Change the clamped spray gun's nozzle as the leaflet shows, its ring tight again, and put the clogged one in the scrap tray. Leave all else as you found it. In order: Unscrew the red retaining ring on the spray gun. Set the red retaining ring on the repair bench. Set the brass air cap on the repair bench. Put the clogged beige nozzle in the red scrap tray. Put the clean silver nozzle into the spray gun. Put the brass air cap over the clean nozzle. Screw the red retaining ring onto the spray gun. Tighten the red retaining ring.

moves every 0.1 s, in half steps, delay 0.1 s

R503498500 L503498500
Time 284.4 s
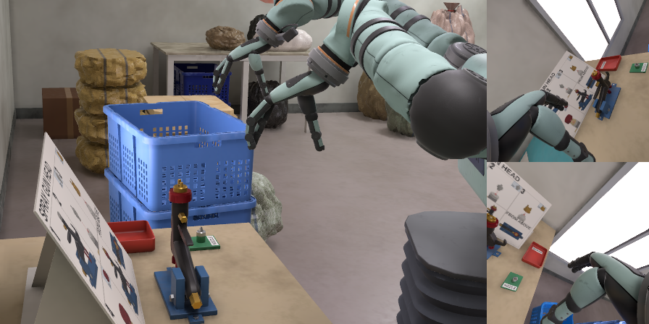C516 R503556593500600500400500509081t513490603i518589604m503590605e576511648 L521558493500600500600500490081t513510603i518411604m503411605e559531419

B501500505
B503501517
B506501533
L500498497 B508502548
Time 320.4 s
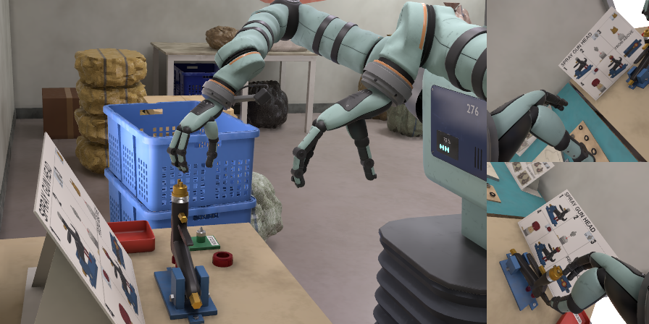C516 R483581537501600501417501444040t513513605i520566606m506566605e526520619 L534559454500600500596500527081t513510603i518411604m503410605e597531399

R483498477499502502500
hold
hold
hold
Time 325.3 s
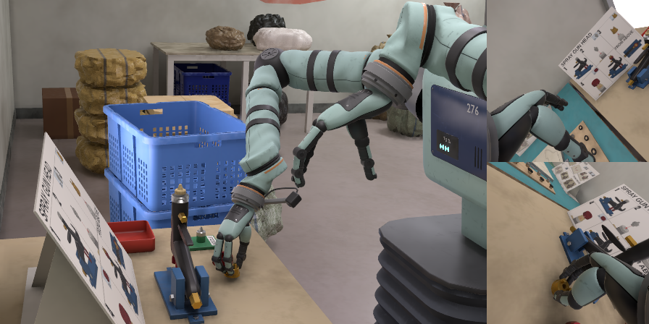C516 R502631538500600500437500423018t513523604i521553605m505554605e522548620 L534558454500600500596500527081t513510603i518411604m503410605e597531399

Rt500499500i500501500m500501500
Rt500499500i500501500m500501500
R503498500500502500500t500498500i500502500m500502500
Rt500498500i500503500m500503500
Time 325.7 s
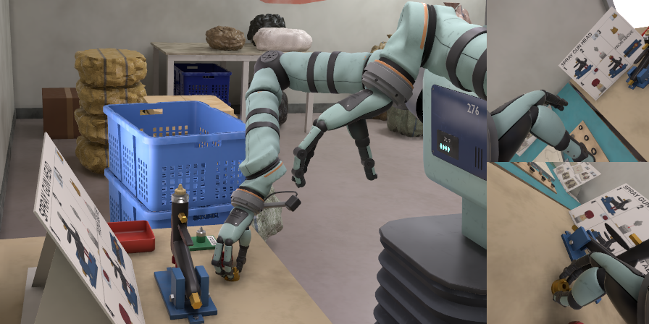C516 R502632538500600500437500422021t513521605i521554606m505555605e522549620 L534558454500600500596500527081t513510603i518411604m503410605e597531399

Rt500494500i500508500m500506500
Rt500494500i500509500m500507500
Ri499507500
Rt500498500
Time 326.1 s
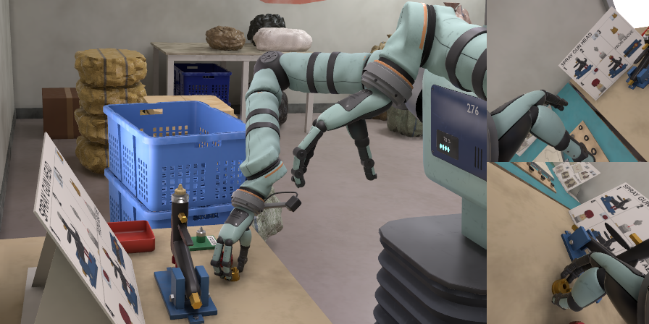C516 R503632538500600500437500423031t513517605i521560606m505561605e522549620 L534559454500600500596500527081t513510603i518411604m503410605e597531399

R502494501
R502480501
R502462501
R502442501500504500500e502456501
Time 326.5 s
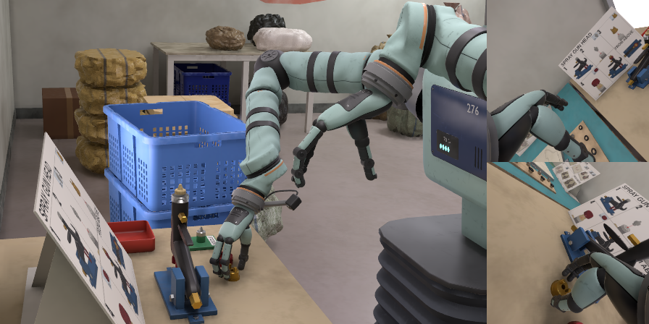C516 R503630538500600500437500423036t513515605i520564606m505563605e522548620 L534559454500600500596500527081t513510603i518411604m503410605e597531399

R503424500500508500500
R501410498500512500500
R498402499500514500500
R496400499500514500500
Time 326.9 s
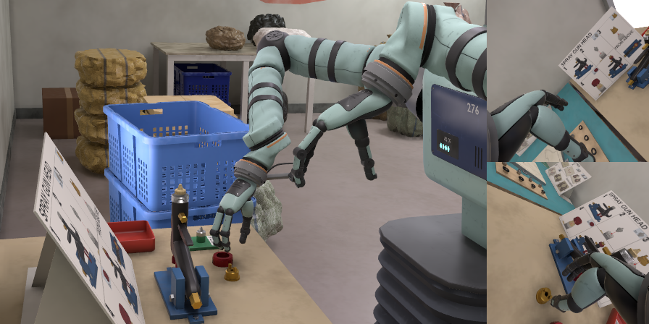C516 R502615538500600500432500426036t513515605i520564606m505564605e523537622 L534559454500600500596500527081t513510603i518411604m503410605e597531399

R490400496500514500500
R480402493501514498500
R471410491501514498500
R461430487500512500500
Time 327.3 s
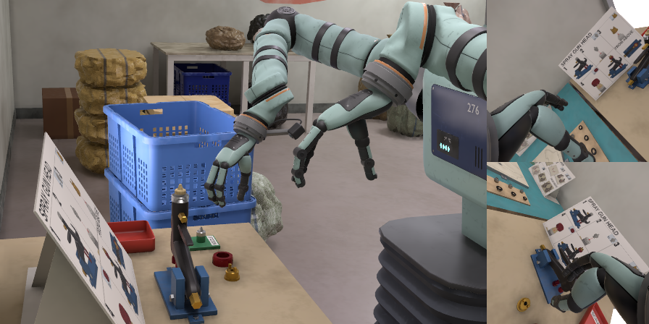C516 R499593537500600500425500434036t513515605i520564606m505564605e527525623 L534558454500600500596500527081t513510603i518411604m503410605e597531399

R449454485500510500500
R439476481502510501500
R435492480502510501500
R444498483499510502500
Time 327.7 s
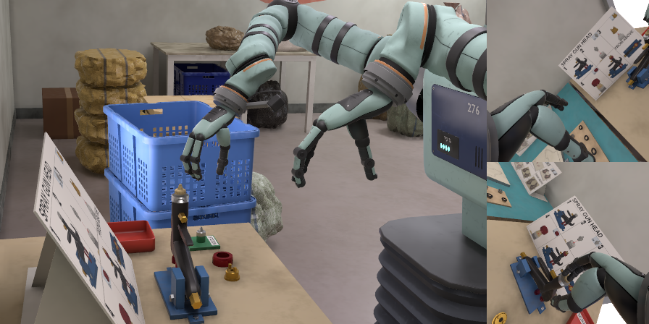C516 R488583534501600500419501441036t513515605i520564606m505564605e525520618 L534558454500600500596500527081t513510603i518411604m503410605e597531399

R457498489499508502500e485502471
R477498493
R494498498
hold
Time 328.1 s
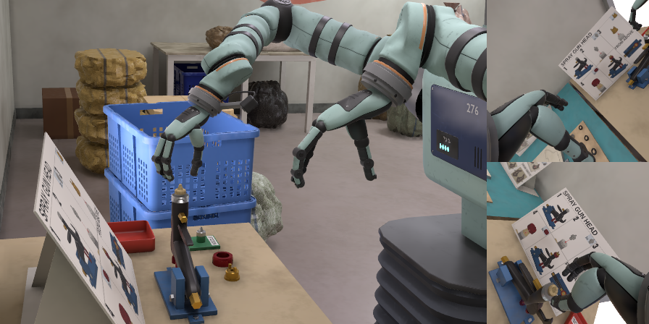C516 R478583531501600500416501446036t513515605i520564606m505564605e522521612 L534559454500600500596500527081t513510603i518411604m503410605e597531399

hold
R502514501
R502530501
R503532503
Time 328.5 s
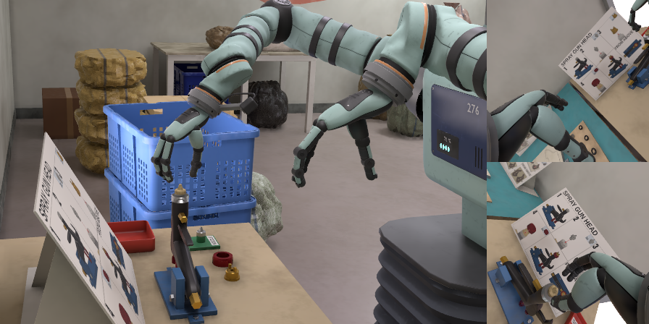C516 R478584531500600500416501445036t513515605i520564606m505564605e522521612 L534558454500600500596500527081t513510603i518411604m503410605e597531399

R503526503
R502514501
hold
hold
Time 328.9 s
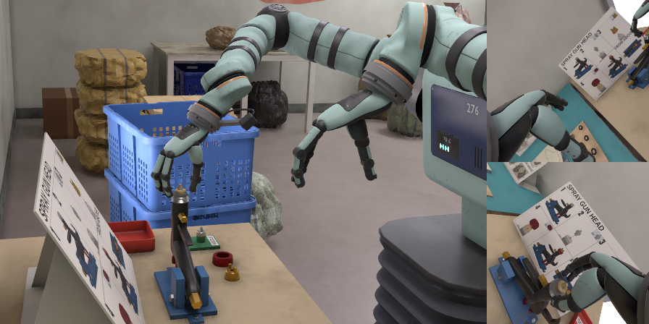C516 R478590531501600500416501445036t513515605i520564606m505564605e520524611 L534559454500600500596500527081t513510603i518411604m503410605e597531399

Rt500504500i500496500m500497500
Rt500507500i500494500m500495500
Rm500495500
Rt500506500i500494500m500495500
Rt500505500i500494500m500495500
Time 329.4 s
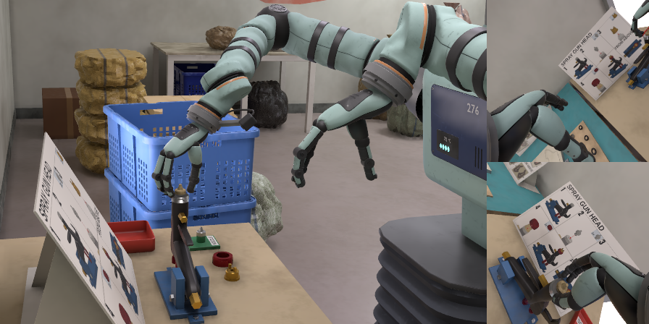C516 R478590531500600500416501445026t513520605i520559606m505560605e520524611 L534559454500600500596500527081t513510603i518411604m503410605e597531399

Rt500505500i500494500m500495500
Rt500505500i500494500m500495500
Rt500505500i500494500m500495500
Rt500500499m500495500
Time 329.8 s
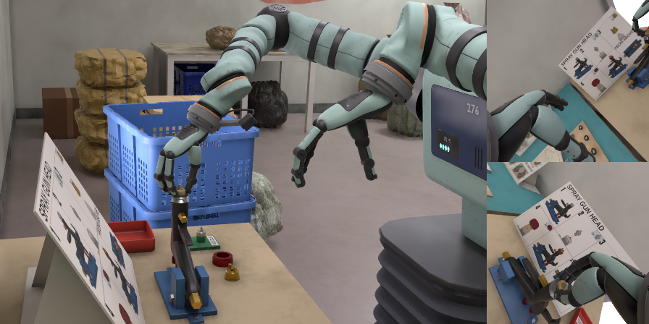C516 R478590531500600500416501445016t513525605i520553606m505554605e520524611 L534559454500600500596500527081t513510603i518411604m503410605e597531399

Rt500500499i500499499m500497500
Rt500508498i499495498m500498499
Rt501514497i499494498m500497498
Rt501516496i499493498m500496498
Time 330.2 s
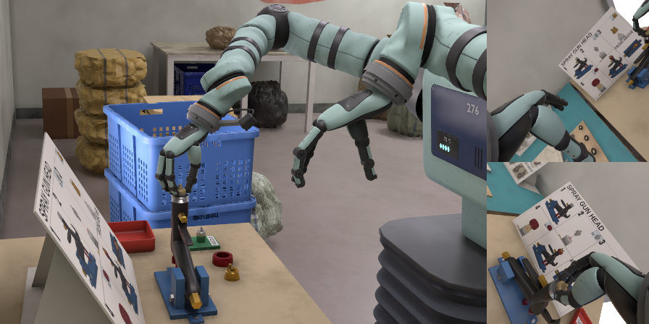C516 R478590531500600500416500445014t513524605i520551606m505551606e520524611 L534559454500600500596500527081t513510603i518411604m503410605e597531399

hold
Rt502513496m500495497
hold
hold
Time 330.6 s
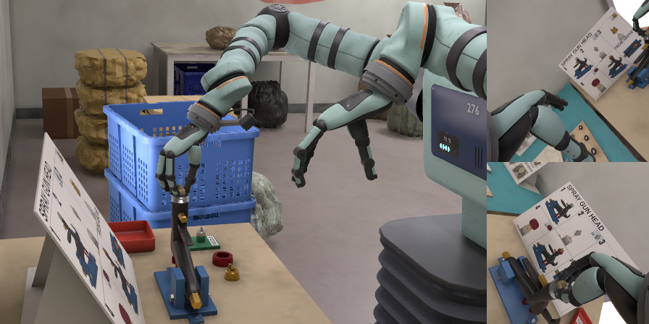C516 R478590531500600500416500445012t512527605i521551606m505552605e521524611 L534558454500600500596500527081t513510603i518411604m503410605e597531399

R502486501
R500472503
R491464516500504500500
R477466533500508500500
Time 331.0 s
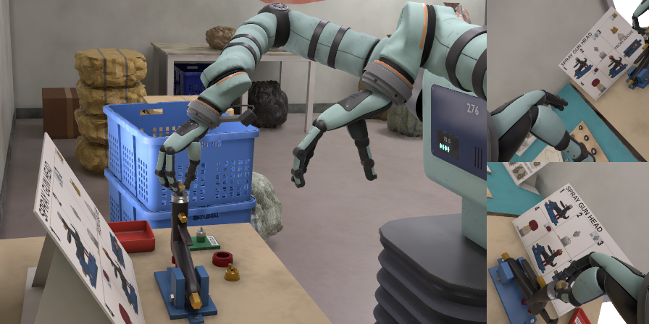C516 R478588531500600500416500445012t513527605i521551606m506552605e521523612 L534559454500600500596500527081t513510603i518411604m503410605e597531399

R460474552500510500500
R445486572500512500500
R437494581502514501500t502513496i498492497
R433498583502516501500t502515495i498491497m499494498
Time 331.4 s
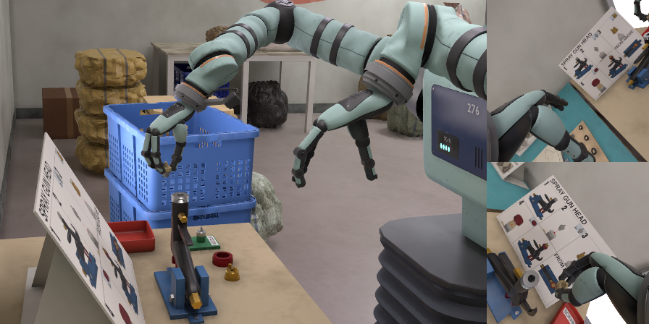C516 R469583542501600500412501452012t513527605i521551606m506552605e524522617 L534558454500600500596500527081t513510603i518411604m503410605e597531399

R434506585500516500500
R436518582499514502500
R440538575500514503500
R448556566502516501500
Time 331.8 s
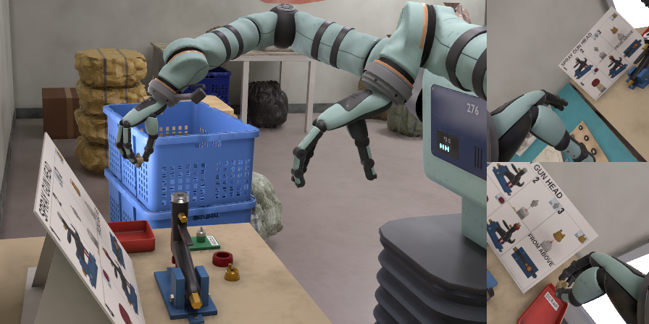C516 R454585560501600500407501462011t513527605i521550606m505552605e526525622 L534558454500600500596500527081t513510603i518411604m503410605e597531399

R461576551502516501500
R473592537500514503500
R483596522500514503500
R494594510502514501500
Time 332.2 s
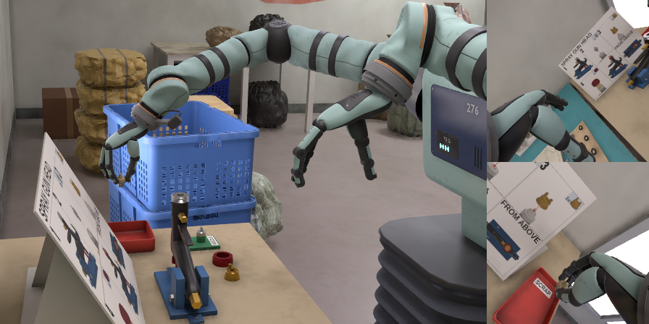C516 R444601572501600500404501473011t513527605i521550606m505552605e523534621 L534558454500600500596500527081t513510603i518411604m503410605e597531399

R500578503502510501500
R501558498499508502500e489528480
R503532497e492516485
hold
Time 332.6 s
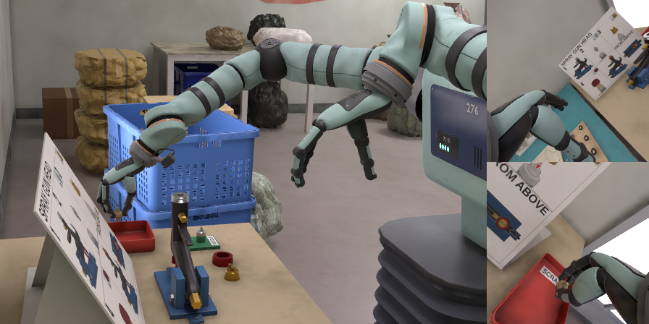C516 R443619574501600500402501481011t513527605i521550606m505552605e520543617 L534558454500600500596500527081t513510603i518411604m503410605e597531399

hold
hold
hold
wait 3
R503516500
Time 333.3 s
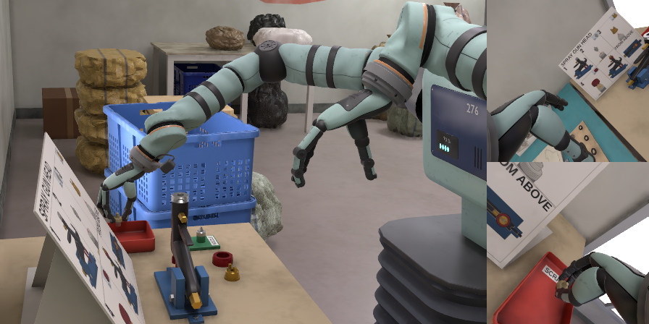C516 R443621573500600500402500482011t513527605i521550606m505552605e520543617 L534558454500600500596500527081t513510603i518411604m503410605e597531399

R504536498
R503540500
R503532500t502511497i498493498m500495498
R503516500t501504499i499498499m500498499
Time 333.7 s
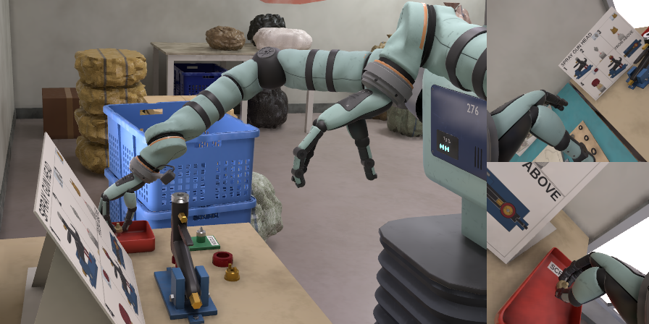C516 R443627573501600500402500482011t513527605i521550606m505552605e519547615 L534559454500600500596500527081t513510603i518411604m503410605e597531399

R503500500502498501500t500499500i500501500m500501500
Rt500499500i500501500m500502500
R503496500500502500500t500498500i500502500m500502500
Rt500498500i500502500m500503500
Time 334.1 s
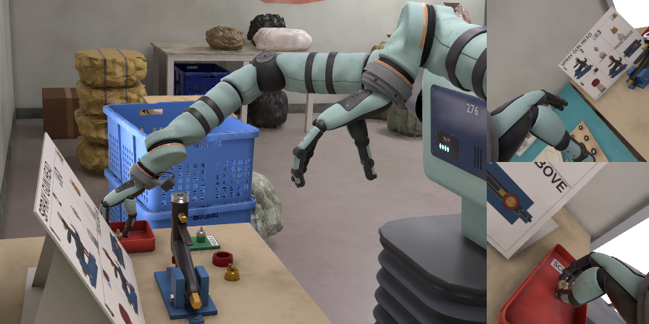C516 R443630573500600500402500481015t513525605i521552606m505553605e519549614 L534558454500600500596500527081t513510603i518411604m503410605e597531399

R503496500t500495500i500507500m500505500
Rt500491499i500510499m500509500
Rm500507500
Rt500495500
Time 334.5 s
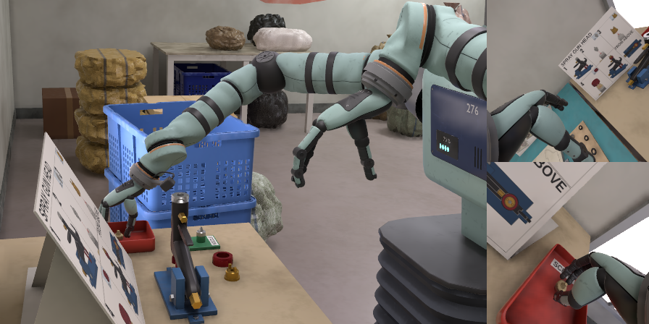C516 R443630573500600500402500482024t512521605i521558606m505558605e519549614 L534559454500600500596500527081t513510603i518411604m503410605e597531399

hold
R503482500
R503466500m501500500
R510460501500496500500
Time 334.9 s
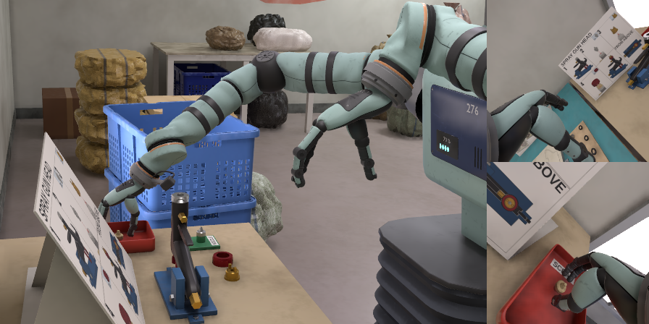C516 R443628573500600500402500482034t512516605i521563605m505562605e519548615 L534559454500600500596500527081t513510603i518411604m503410605e597531399

R519462503500494500500
R536470502500490500500
R557478505500484500500
R576484508500480500500
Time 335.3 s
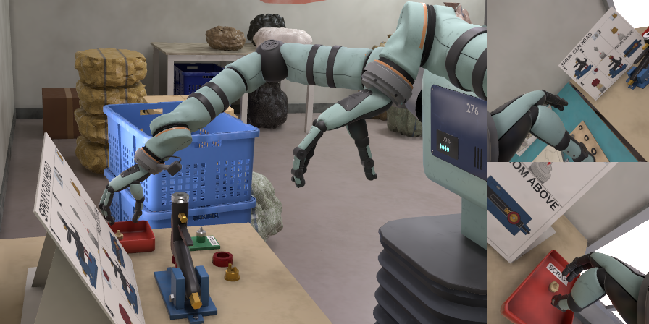C516 R447621574500600500403500477034t512516605i521563605m506562605e522542620 L534559454500600500596500527081t513510603i518411604m503410605e597531399

R588490508498478499500
R596494509500476497500
R598498509500474497500
R591500508498476499500
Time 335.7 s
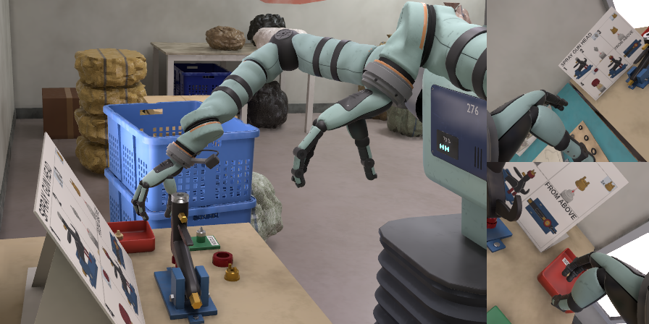C516 R465619575499600500408500462034t512516605i521563605m506562605e530537631 L534558454500600500596500527081t513510603i518411604m503410605e597531399

R580502506498480499500
R565504504500484497500
R550506504501486498500
R528504501
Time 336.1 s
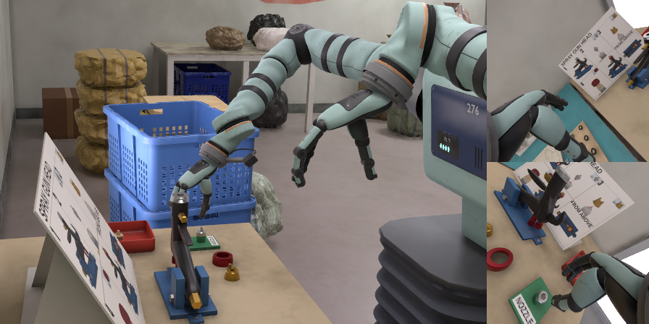C516 R482619577500600500415500448034t512516605i521563605m506562605e539535639 L534558454500600500596500527081t513510603i518411604m503410605e597531399

R511502499
hold
hold
R503512500
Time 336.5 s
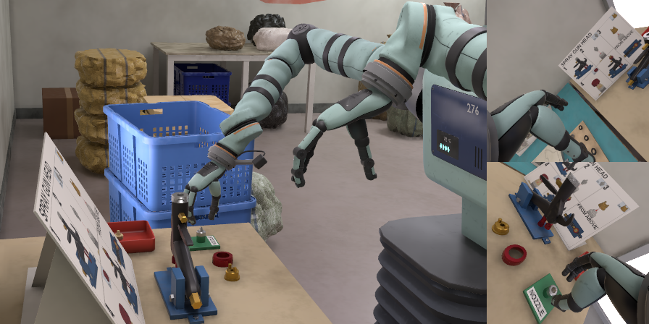C516 R485621577500600500416500445034t512516605i521563605m506562605e540535640 L534559454500600500596500527081t513510603i518411604m503410605e597531399

R503528500
R502532501
R502526501
R503514500
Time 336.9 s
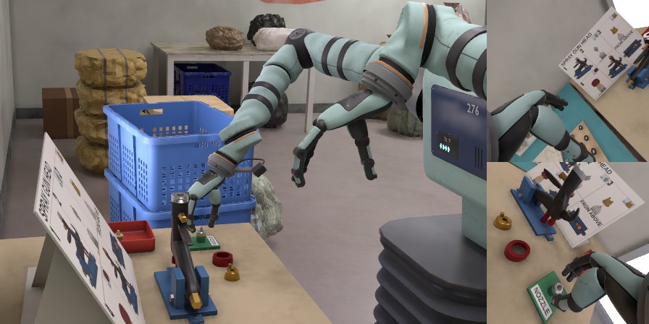C516 R485626577500600500416500445034t512516605i521563605m506562605e539539640 L534558454500600500596500527081t513510603i518411604m503410605e597531399

hold
hold
Rt500504500i499498500m500497500
Rt500506500i499496500m500495500
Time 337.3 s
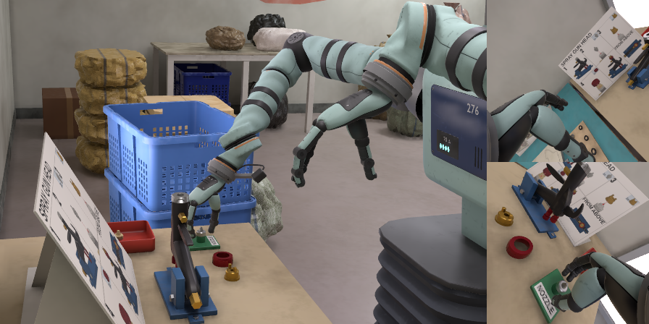C516 R485628577500600500416500445033t512517605i520563605m506562605e538540639 L534558454500600500596500527081t513510603i518411604m503410605e597531399

hold
Rt500505500i500496500m500495500
Rt500505500i500496500m500495500
Rt500505500m500495500
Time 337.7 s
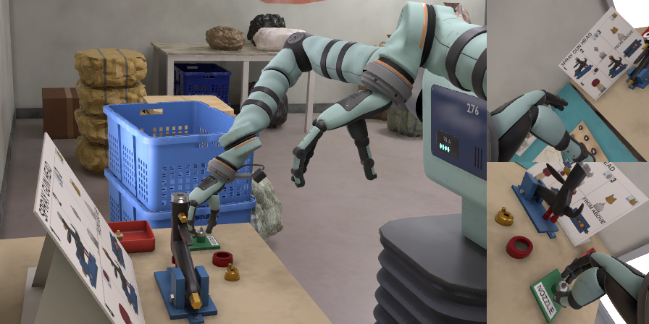C516 R485628577500600500416500445023t513522605i520559605m506557605e538540639 L534558454500600500596500527081t513510603i518411604m503410605e597531399

Rt500505500i500496500m500495500
Rt500505500i500496500m500495500
Rt500500499m499500500
Rt500500499i500496500
